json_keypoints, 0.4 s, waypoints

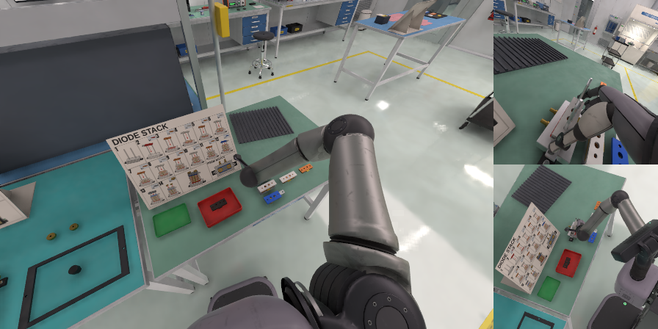R 529 -211 59, 47 8 -88, 19 -98 1, 61, tips 13 -11 103, 13 90 103, 6 36 61, -9 34 54. Base. Head -18 52. Camera 122 -25 671, 58 -19 -79, -31 -95 0
{"arm": {"points": [472.5, -221.2, 164.6, 521.2, -171.5, 58.7, 536.8, -251.1, 59.6], "thumb": [12.9, -10.8, 103.2], "index": [12.6, 89.6, 103.3], "middle": [5.6, 36.4, 60.6], "ring": [-8.6, 34.4, 53.6]}, "base": [0.0, 0.0, 0.000], "head": [-0.315, 0.908]}

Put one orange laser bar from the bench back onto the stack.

{"arm": {"points": [468.3, -222.7, 172.6, 517.0, -173.0, 66.7, 532.7, -252.7, 67.6], "thumb": [12.8, -10.1, 103.0], "index": [12.6, 89.1, 103.5], "middle": [5.6, 36.4, 61.8], "ring": [-8.6, 33.5, 55.1]}, "head": [-0.314, 0.905]}
